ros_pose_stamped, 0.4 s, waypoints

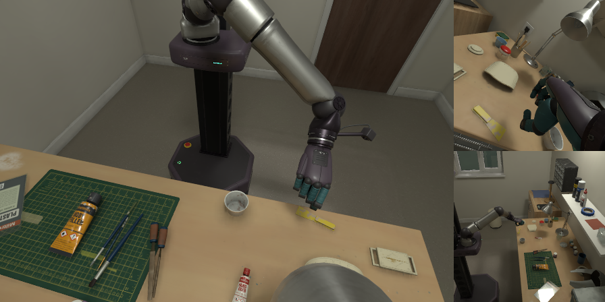R 575 437 115, 25 -4 -97, 97 -4 25, 16, tips 17 25 107, 17 69 108, 6 44 74, -10 40 66, -21 39 60. Camera 928 297 632, -66 -14 -73, -23 97 1
pose: {position: {x: 0.5754, y: 0.4371, z: 0.1147}, orientation: {x: 0.716, y: 0.686, z: 0.078, w: 0.102}}
gripper: {position: 0.0161}
thumb: {thumb_x: 0.0170, thumb_y: 0.0251, thumb_z: 0.1067}
index: {index_x: 0.0170, index_y: 0.0689, index_z: 0.1076}
middle: {middle_x: 0.0059, middle_y: 0.0435, middle_z: 0.0743}
ring: {ring_x: -0.0101, ring_y: 0.0399, ring_z: 0.0663}
little: {little_x: -0.0212, little_y: 0.0392, little_z: 0.0597}

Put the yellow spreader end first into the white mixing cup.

pose: {position: {x: 0.5676, y: 0.5110, z: 0.0442}, orientation: {x: 0.810, y: 0.586, z: 0.001, w: 0.002}}
gripper: {position: 0.0166}
thumb: {thumb_x: 0.0176, thumb_y: 0.0247, thumb_z: 0.1064}
index: {index_x: 0.0171, index_y: 0.0692, index_z: 0.1082}
middle: {middle_x: 0.0059, middle_y: 0.0437, middle_z: 0.0748}
ring: {ring_x: -0.0102, ring_y: 0.0407, ring_z: 0.0659}
little: {little_x: -0.0206, little_y: 0.0387, little_z: 0.0597}
